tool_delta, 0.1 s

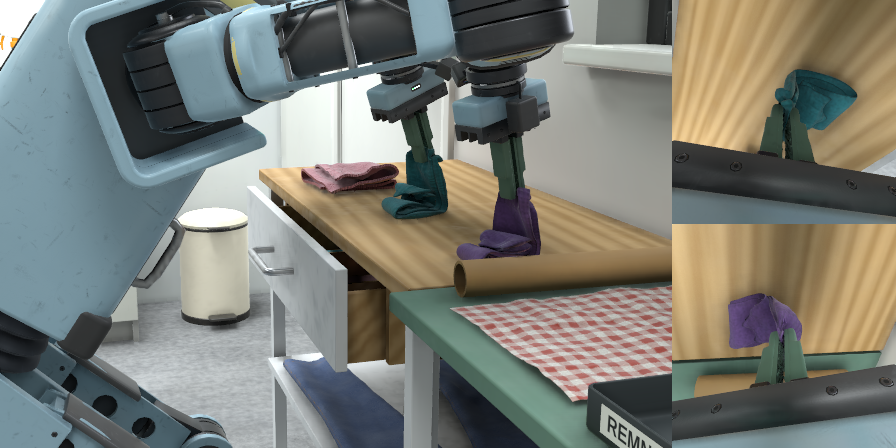R 213 211 1122, 19 97 12, 80 -22 55, 4. L 132 212 1407, 28 94 19, -78 34 -53, 5. Base. Camera 1085, 0 22 97, 100 0 0

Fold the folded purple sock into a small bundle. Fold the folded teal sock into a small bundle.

R501482501496500502498 L499517499507501503495 B500500500
